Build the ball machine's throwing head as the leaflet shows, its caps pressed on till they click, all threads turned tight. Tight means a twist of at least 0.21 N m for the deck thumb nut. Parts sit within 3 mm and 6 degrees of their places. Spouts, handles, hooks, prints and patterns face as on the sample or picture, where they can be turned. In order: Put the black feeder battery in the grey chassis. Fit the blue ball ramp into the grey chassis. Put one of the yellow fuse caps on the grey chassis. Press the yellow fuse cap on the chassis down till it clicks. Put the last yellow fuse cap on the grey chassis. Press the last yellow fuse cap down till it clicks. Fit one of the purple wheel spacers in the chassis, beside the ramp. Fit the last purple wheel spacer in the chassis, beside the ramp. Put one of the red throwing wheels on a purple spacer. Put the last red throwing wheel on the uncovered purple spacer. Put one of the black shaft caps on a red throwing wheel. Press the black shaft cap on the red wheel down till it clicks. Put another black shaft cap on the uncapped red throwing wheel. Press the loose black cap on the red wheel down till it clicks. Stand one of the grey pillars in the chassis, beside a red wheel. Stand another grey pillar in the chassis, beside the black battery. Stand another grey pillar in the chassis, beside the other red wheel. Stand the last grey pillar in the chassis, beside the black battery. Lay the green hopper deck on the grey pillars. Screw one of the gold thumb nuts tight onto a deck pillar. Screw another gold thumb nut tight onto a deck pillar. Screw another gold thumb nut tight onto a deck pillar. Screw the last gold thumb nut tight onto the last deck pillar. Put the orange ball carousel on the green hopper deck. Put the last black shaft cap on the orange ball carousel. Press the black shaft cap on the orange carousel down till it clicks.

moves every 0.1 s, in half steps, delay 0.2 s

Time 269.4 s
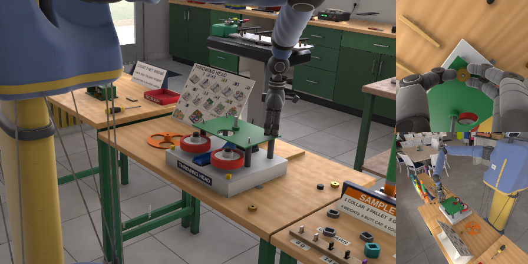C522 R572655655500600500477500403017t500479658i515519660m485518659e567515561

Rt500510495i500492496m500492496
R498500500500506500500t500509496i500493497m500493497
R498500500502534498500t500510495i500492496m500492496
R498498500502566498500t500509496i500492497
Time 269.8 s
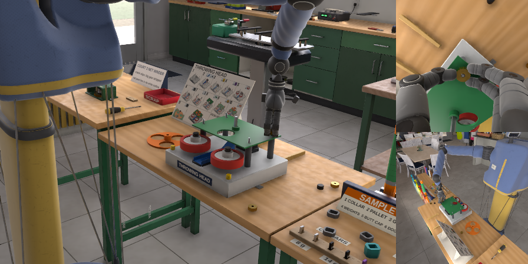C522 R573656655500600500476500403017t500479658i515518659m485518659e567515561

R498500500500588500500t500511495i500491496m500491496
R498500500500598500500t500513493i500489495m500490495e500518498
R496500500500602500500
R496498500500600500500
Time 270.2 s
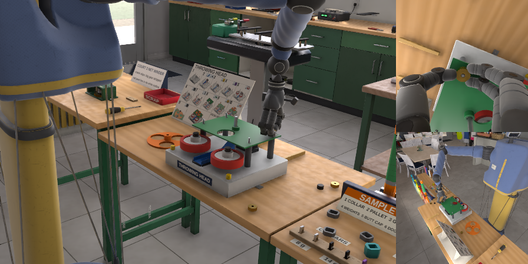C522 R573656655500600500427500431016t500479658i515518659m485518659e567518559

R496498500500600500500e498518494
R496498500500600500500
R496498500500600500500
R496498500500600500500e498518494
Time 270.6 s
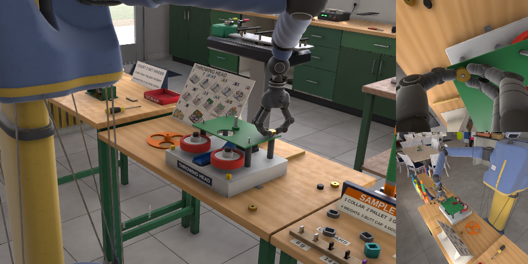C522 R573656654500600500400500496016t500479658i515518659m485518659e566522558

R496498500500600500500
R496498502500600498500
R496498502500602498500e498516496
R494498502500602500500
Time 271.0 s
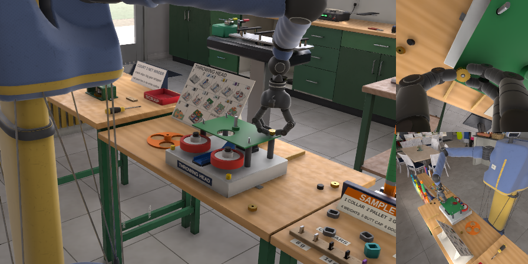C522 R573656654500600500417500555016t500479658i515518659m485518659e566525556

R496498502500600500500
R496498502500600500500e498516498
R496498502500600500500
R496498504500600500500
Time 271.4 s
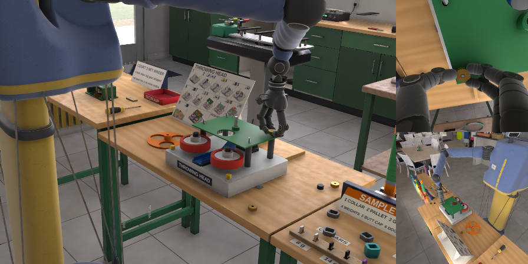C522 R572656654500600500483500599016t500479658i515518659m485517659e565528555

R496498504500600500500e498514496
R496498502500600500500
R498498502500600500500
R498498502500602500500e498514498
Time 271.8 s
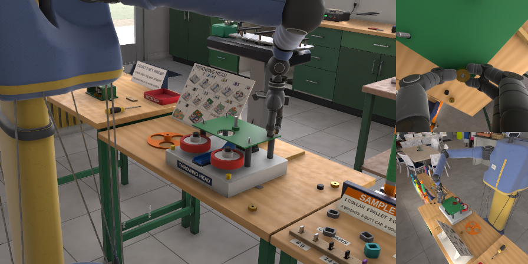C522 R572656654499600500552500585016t500479658i515518659m485517659e564530554

R498498502500602500500
R498498504500594500500
R498498502500560500500
hold
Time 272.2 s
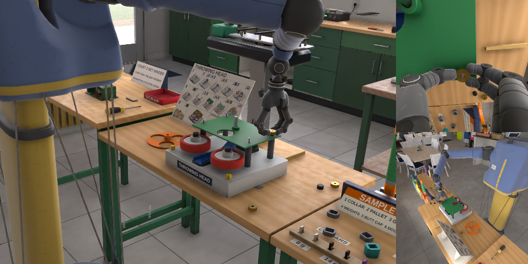C522 R572656654499600500592501538016t500479658i515518659m485517659e564533553

hold
hold
R498496500
hold
hold
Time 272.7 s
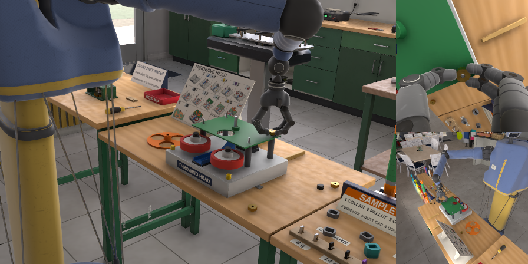C522 R572656654499600501598501521016t500479658i515518659m485517659e564534552

Ri500491496m500491497
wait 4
R498498502500498498500t500509495i500493497m500493497
R498500502498492498500t500503499i500498499m500498499
R498500502498472500500t500499500i500501500m500501500
R498500500498450500500t500498500i500502500m500502500
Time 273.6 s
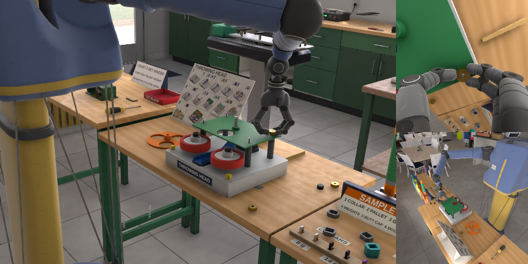C522 R572656654500600500597500526017t500478658i515518660m485518659e564534553

R500500498500428500500t500497500i500503500m500504500
R500500496500412500500t500496500i500505500m500505500e500490496
R502498496500404500500t500496500i500505500m500505500
R504496500500404500500t500498500
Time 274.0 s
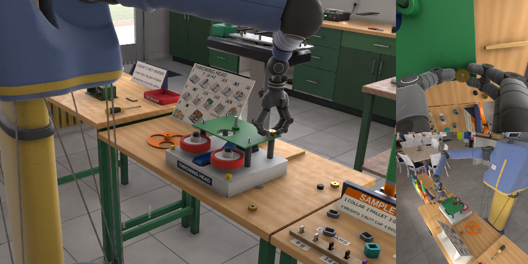C522 R573656654500600500570500572026t500474658i515522660m485522659e564533553

R504498502500404500500e502490502
R504496504500402500500t500501500m500501500
R504494506500402500500m500501500e505484510
R500496508500402500500
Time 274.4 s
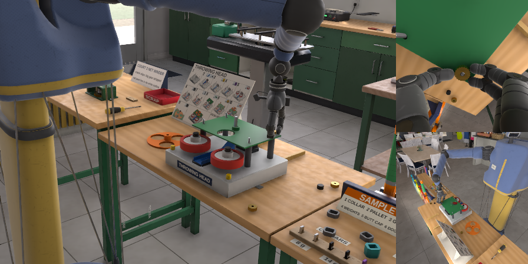C522 R574656654500600500515500599029t500473658i515525660m485525659e565530554

R501496510500400498500m500500501
R497498512500398498500e505488512
R495496512500400500500e505486514
R491496513500398500500e505488516
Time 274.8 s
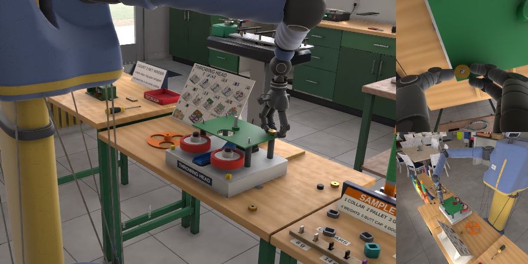C522 R574656656500600500439500579029t500474658i515525660m485525660e566527556

R489496513500396500500e505488514
R486498509500396500500e505486514
R484496505500396500500e503486510
R480496503500394500500e502488508
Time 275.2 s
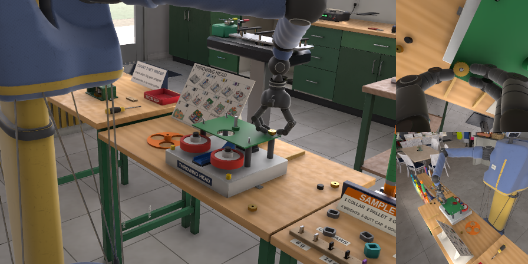C522 R573656658500600500401500516029t500474658i515525660m485525660e567524560

R478498499500396500500e502484506
R480500495500396498500
R484494493500398498500
R483498487500400500500
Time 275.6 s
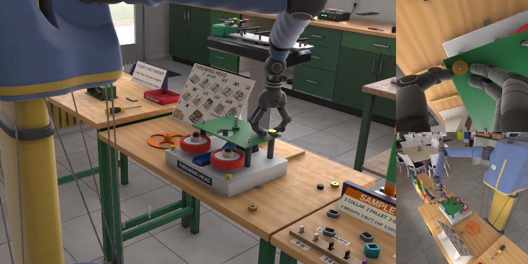C522 R570656658500600500412500452029t500474658i515525660m485525660e567520561

R487496483500400500500e497486490
R489496481500402500500e499482490
R491496480500402500500e497484490
R499496480500404500500
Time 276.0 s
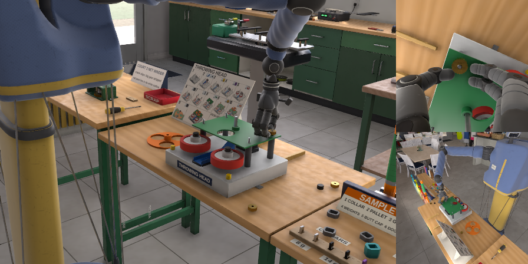C522 R567656655500600500466500406029t500474658i515525660m485525660e567517560

R503498478500404500500
R507496480500404500500e498482492
R511496479500404500500
R517496485500406500500
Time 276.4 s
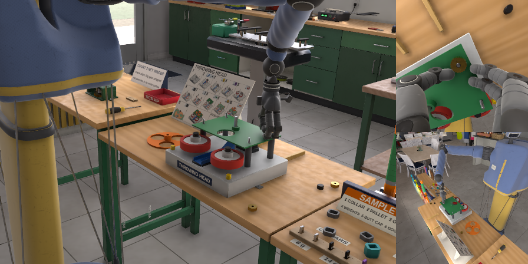C522 R568656650499600500535500406029t500474658i515525660m485525660e566514557

R519500489498408500500
R526496499500406498500e501484512
R520496503500442498500
R500496504500514500500
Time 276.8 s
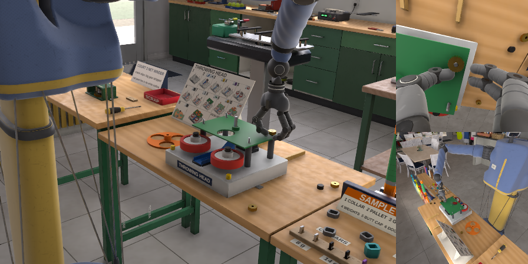C522 R573656648500600500586500449029t500474658i515525660m485525660e566510558

R486494505500572500500
R483496511500596500500e502520498
R483496515500602500500
R487496521500602500500t500502500
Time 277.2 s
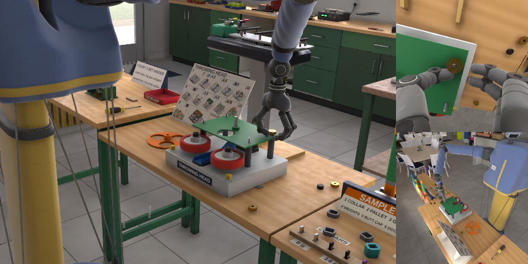C522 R571656648499600500566500425030t500472659i515525660m485525660e566512557

R491500519500602500500
R497496516500602500500e502518502
R499498512500602500500t500503499e502516504
R501496512500604500500e502516504
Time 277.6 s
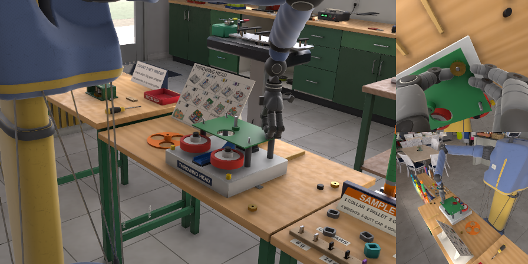C522 R569656653499600500492500400030t500472659i515525660m485525660e566516558

R500496508500604500500e500518500
R502496504500604500500
R504496502500606500500
R502498498500606500500
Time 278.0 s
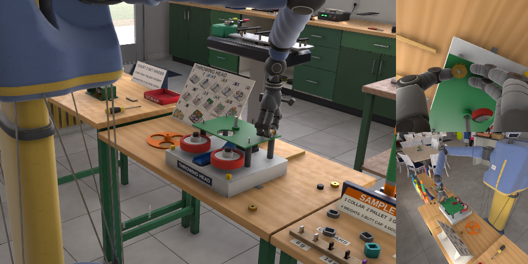C522 R570656655500600500427500431030t500473659i515525660m485525660e567519559

R500498494500604500500t500504498e495520488
R496498494500604500500
R492498494500604500500e497514488
R488500495500604500500e498516492
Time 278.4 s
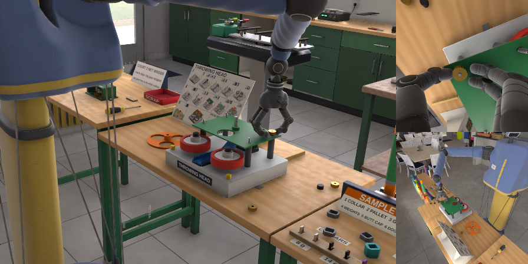C522 R571656654500600500400500498030t500472659i515525660m485525660e566522557

R486496499500602500500
R484496503500600500500t500505498
R482500507500598500500
R485498513500600500500e500518506
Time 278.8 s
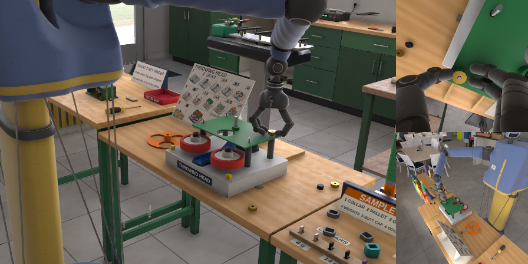C522 R570656654500600500418500557030t500472659i515525660m485525660e565525555

R487498517500600500500t500506498e503512512
R493496522500600498500
R495496524500600498500t500506498
R501496524500600500500
